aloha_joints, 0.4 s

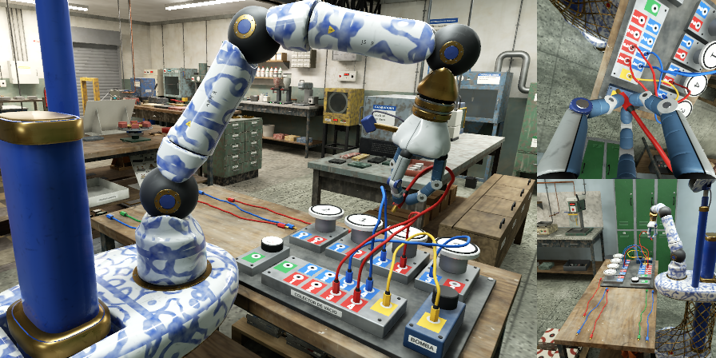R joints 40 23 -34 81 21 90 -68, 287 -375 1159, 9 22 -97, 99 -13 6, 10, tips 0 -12 144, 11 6 145, -11 7 145. Torso joints 571. Base. Camera -371 -610 1363, 74 62 -26, 64 -76 3
[0.704, 0.407, -0.591, 1.418, 0.374, 1.577, -1.187, 0.07, 0.000, -0.012, 0.144, 0.011, 0.006, 0.145, -0.011, 0.007, 0.145, 0.571, 0.000, 0.000, 0.000]

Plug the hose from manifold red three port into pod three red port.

[0.706, 0.414, -0.589, 1.410, 0.378, 1.576, -1.186, 0.08, 0.000, -0.002, 0.138, -0.019, -0.004, 0.123, 0.019, -0.003, 0.124, 0.571, 0.000, 0.000, 0.000]
